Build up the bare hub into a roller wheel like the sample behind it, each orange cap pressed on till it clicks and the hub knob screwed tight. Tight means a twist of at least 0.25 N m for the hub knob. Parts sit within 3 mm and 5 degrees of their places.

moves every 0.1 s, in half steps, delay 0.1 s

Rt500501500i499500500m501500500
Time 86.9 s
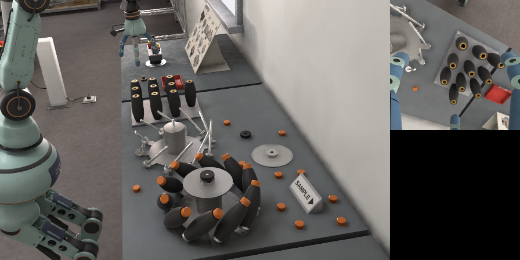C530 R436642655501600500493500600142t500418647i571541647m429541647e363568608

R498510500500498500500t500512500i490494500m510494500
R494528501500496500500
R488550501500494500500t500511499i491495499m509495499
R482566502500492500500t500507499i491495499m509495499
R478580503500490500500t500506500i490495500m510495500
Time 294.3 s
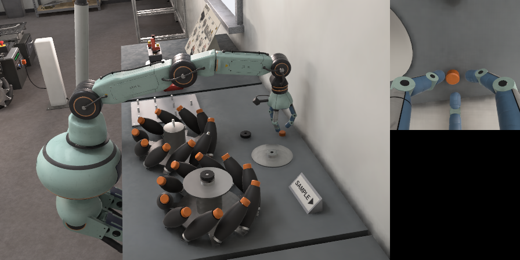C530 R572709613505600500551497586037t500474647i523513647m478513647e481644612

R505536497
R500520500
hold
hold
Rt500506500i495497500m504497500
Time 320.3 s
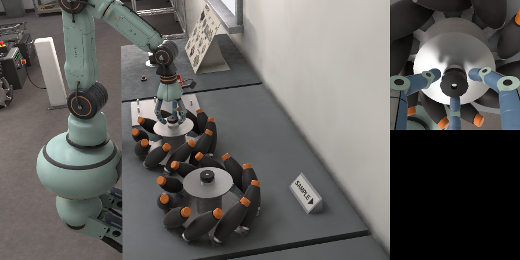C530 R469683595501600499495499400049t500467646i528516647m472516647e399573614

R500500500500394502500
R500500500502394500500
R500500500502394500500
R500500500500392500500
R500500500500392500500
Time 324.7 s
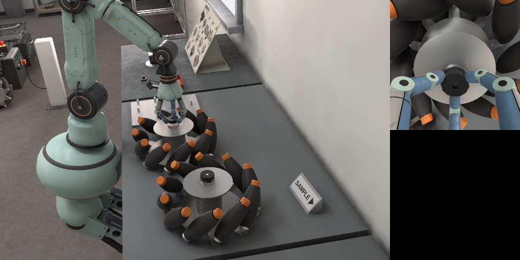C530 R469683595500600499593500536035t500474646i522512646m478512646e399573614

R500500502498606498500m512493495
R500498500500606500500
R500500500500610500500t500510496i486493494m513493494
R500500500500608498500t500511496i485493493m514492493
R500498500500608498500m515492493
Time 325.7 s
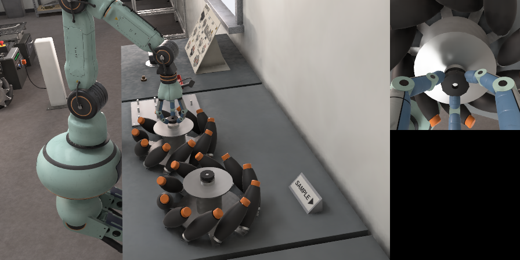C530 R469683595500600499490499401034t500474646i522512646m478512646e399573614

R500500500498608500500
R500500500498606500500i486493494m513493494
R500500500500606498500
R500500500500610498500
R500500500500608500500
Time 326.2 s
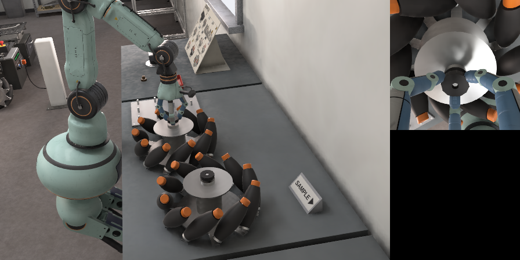C530 R469683595500600499410500457034t500474646i522512646m478512646e399573614

R500500500500582500500
R500498500498538500500
hold
hold
hold
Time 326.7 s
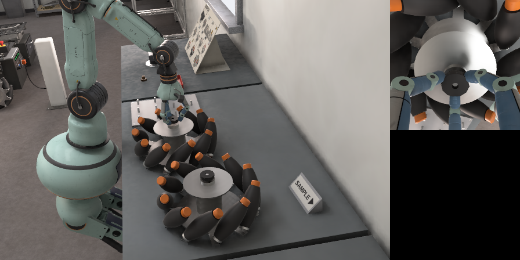C530 R469683595500600499400500504034t500474646i522512646m478512646e399573614

Rt500509496
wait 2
Rt500510497
Rt500511496i485493493m514493493
Ri485492493
Rm514493494
Rt500508497i489494495m511494495
Rt500503499i496498499m504498499
Rt500499500i501501500m499501500
Rt500497500i503502500m497502500
Rt500496500i504502500m496502500
hold
Ri503502500m497502500
Rt500498500
R500500500500494500500
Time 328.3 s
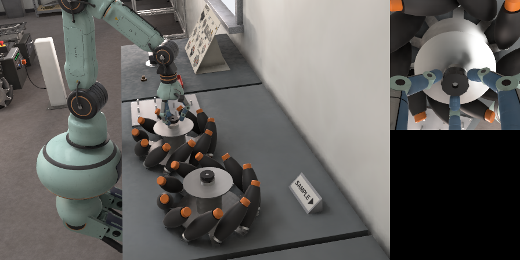C530 R469683595500600499400500504045t500470646i527515647m474515646e399573614

R500500500502456502500
R500500500502414502500
R500500500500394502500
R500500500500392500500
R500500500502392500500
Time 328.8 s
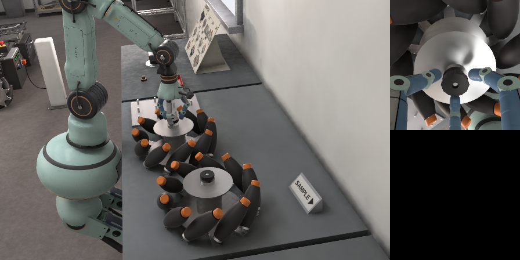C530 R469683595499600499408499462048t500468646i528516646m472516646e399573614

R500500500502394502500
R500500500500392502500
R500500500500392502500
R500500500502392502500
R500500500502394502500
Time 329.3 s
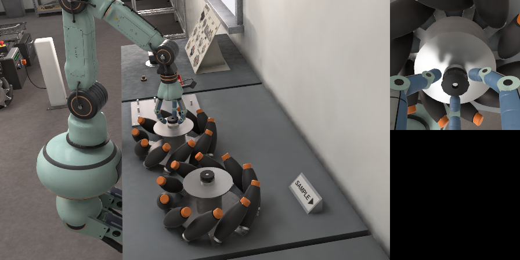C530 R469683595499600498496498400048t500468646i528516646m472516646e399573614

R500500500500392500500
R500500500500392500500
R500500500502394502500
R500500500502394502500
R500500498500392502500
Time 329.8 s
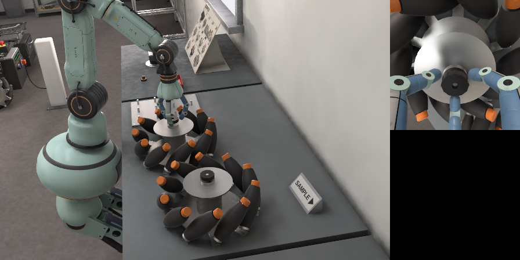C530 R469683595500600498583499444048t500468646i528516646m472516646e399573614

R500500500500394502500
R500500500500392502500
R500500500500392502500
R500500500500392502500
R500500500502392502500
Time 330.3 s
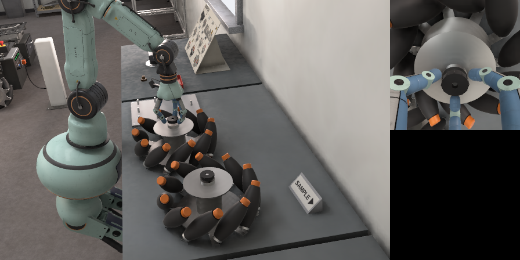C530 R469683595500600498590501543048t500468646i528516646m472516646e398573614

R500500500502394502500
R500500500500394500500
R500500500500392500500
R500500500500390502500
R500500500500392502500
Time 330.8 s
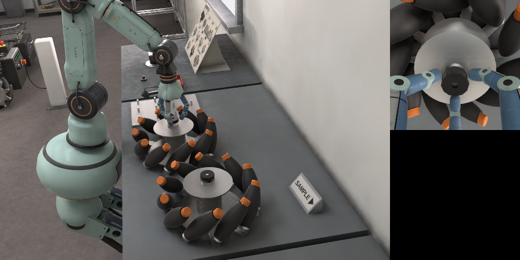C530 R469683595501600498510501599048t500468646i528516646m472516646e398573614

R500500500502394502500
R500500500502394502500
R500500500500400500500
R500500500500440500500
R500500500500480500500
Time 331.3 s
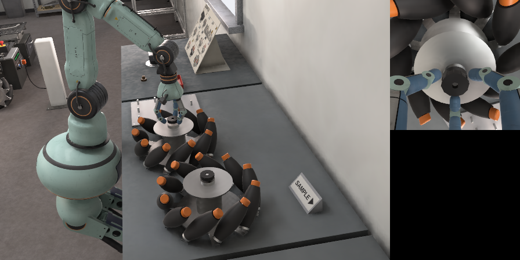C530 R469683595500600499421501562048t500468646i528516646m472516646e399573614

R500500500500496500500
hold
hold
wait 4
R500502500
hold
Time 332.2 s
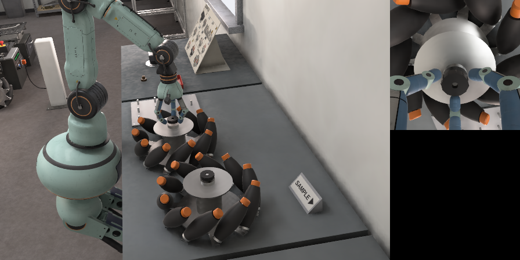C530 R469683595500600499416501554048t500468646i528516646m472516646e399573614

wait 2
Rt500504500i496498500m504498500
hold
Ri496498500
Rt500504500i496498500m504498500
Rt500501500i497498499m503498499
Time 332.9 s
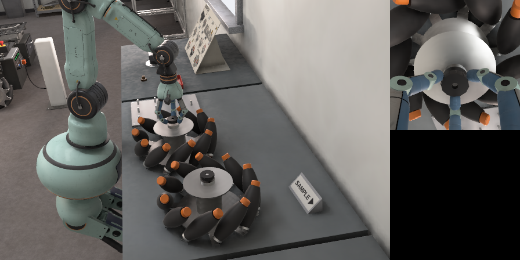C530 R469683595500600499416501554040t500472646i524514646m476514646e399573614

Rt500508497i488493495m511493495
Rt500514494i481489490m519489490
Rt500515494i480488490m520488490
R502498500500524500500
R502498500500568500500
R500498498500598498500m518488491
R500498498498608498500i481490491m517488492
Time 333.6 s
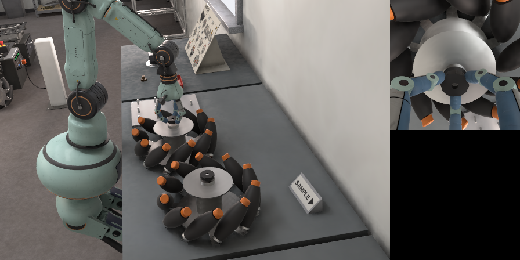C530 R469683595500600499439501579034t500475645i522512646m479513645e399573614

R500498500498608500500
R500498500500606500500t500513495i483490492
R500498498500606498500m516489492
R500498498498606498500t500512495i484490492m516490492
R500500500498606500500m515490492
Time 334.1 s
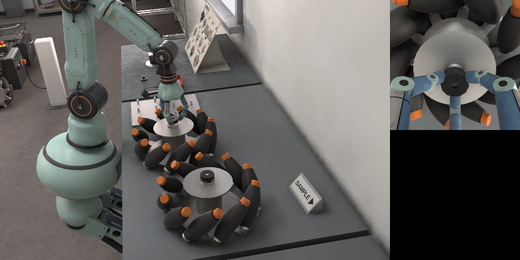C530 R469683595500600499536501593034t500475645i521513646m479513646e399573614

R500500500500606500500i485491493
R500498498500608498500t500511496m514490493
R498498500498610498500
R498498500498608500500
R498500500500606500500
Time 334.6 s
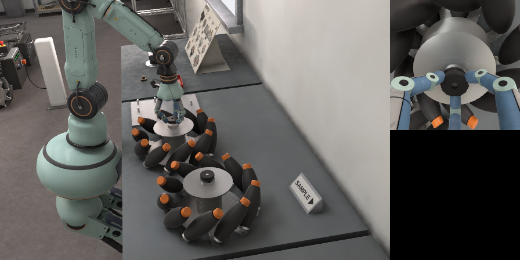C530 R469683595500600498598500518034t500474646i521512646m478513646e399573614

R498500500500608498500
R498498500498608498500
R498498500498606500500
R500500500500608500500
R500500500500606498500i486491493m513490493
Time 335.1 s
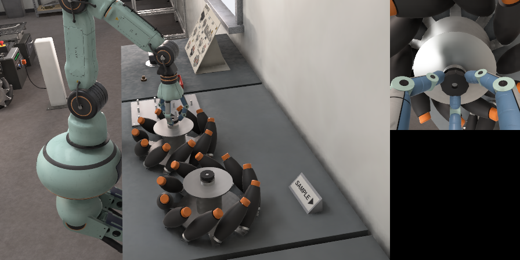C530 R469683595499600498573499432034t500475646i522513646m478513646e399573614

R498498502498608498500
R500498502498606500500
R500500502500610500500
R500500502500608498500
R500498500498606498500
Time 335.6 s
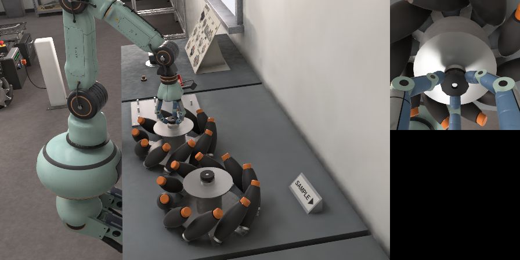C530 R469683595499600499470499405034t500475646i521513646m478513646e399573614

R500498500498608498500
R500500502498608500500
R500500502500606500500
R502498500500606498500
R502498500498584498500
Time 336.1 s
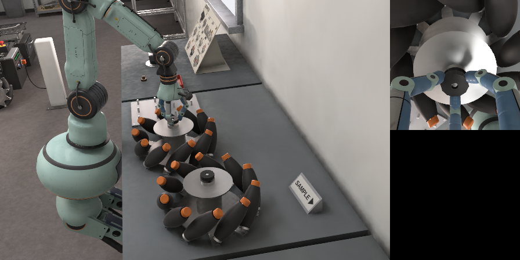C530 R469684595500600499406499466034t500475646i522512646m478513646e399573614

R502500500498540500500
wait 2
R500498500500500500500t500508497i490493496m510492495
Rt500503499i496498499m504497499
Rt500499500i501501500m499501500
Rt500497500i502502500m497502500
Rt500496500i503502500m496502500
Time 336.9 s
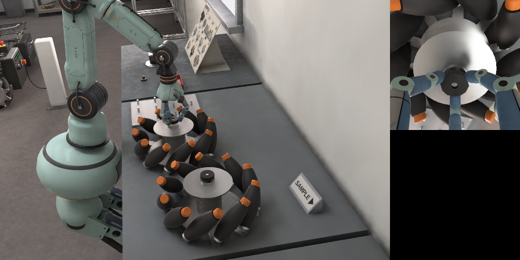C530 R469683595500600499400500504036t500474646i522513646m477514646e399573614

hold
Ri503501500
Rt500498500m498501500
R500500500500492500500i502501500
R500500500500454500500i502501500
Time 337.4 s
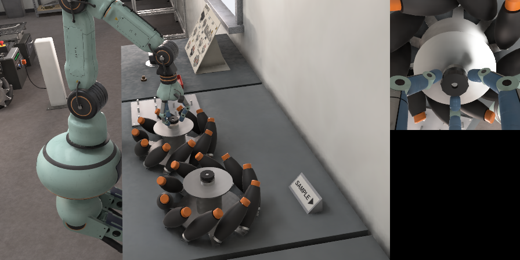C530 R469683595500600499400500503045t500469646i526515646m473516646e399573614

R500500500502414502500
R500500500502398502500
R502500500500392500500m499500500
R500500500500390500500
R500500500502392502500t500499500
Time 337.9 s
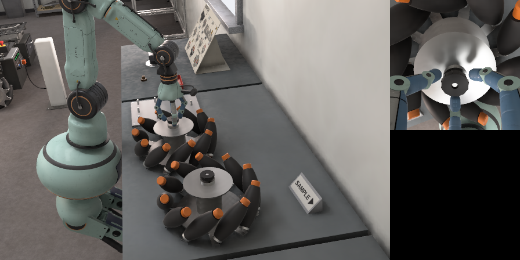C530 R469683595500600499432499427048t500468646i528516646m472516646e399573614

R500500500502394502500
R500500500502392500500
R500500500500392500500
R500500500500392502500
R500500500502390502500
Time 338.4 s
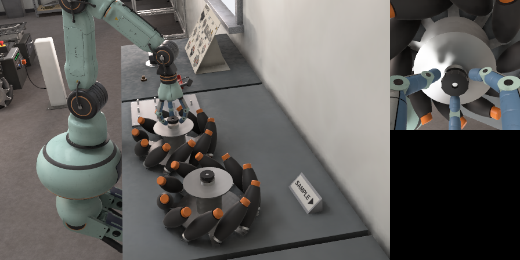C530 R469683595500600498527498404049t500467646i528516646m472516646e399573614

R500500500502394502500
R500500500500392500500
R500500500500392500500
R500500500502390502500
R500500500502390502500
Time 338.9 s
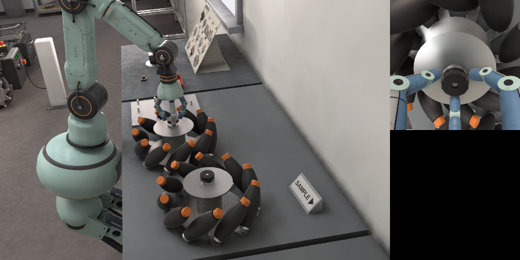C530 R469683595500600498596500472049t500467646i528516646m472516646e399573614

R500500500500392502500
R500500500500394500500
R500500500500394500500
R500500500500392502500
R500500500500392502500
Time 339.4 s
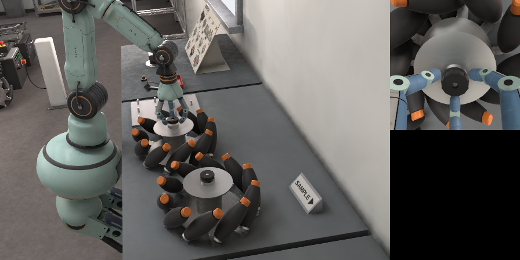C530 R469683595500600498573501569049t500467646i528516646m472516646e399573614

R500500500502392502500
R500500500502392502500
R500500500500394500500
R500500500500392500500
R500500500500392502500
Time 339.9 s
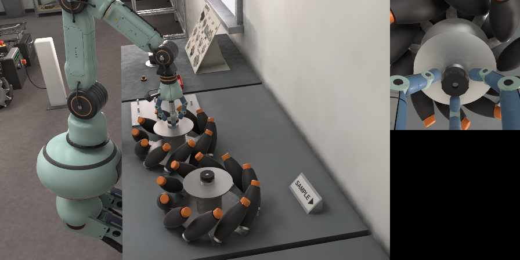C530 R469683595500600499480501598049t500467646i528516646m472516646e399573614

R500500500502390502500
R500500500502402500500
R500500500500440500500
R500500500500478500500
hold
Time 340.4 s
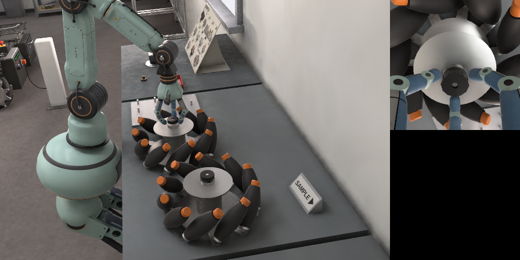C530 R469683595500600499417500555049t500467646i528516646m472516646e399573614

hold
Rt500504500i496498500m504498500
hold
hold
Rt500503500i496498500m504498500
Rt500503500i497498500
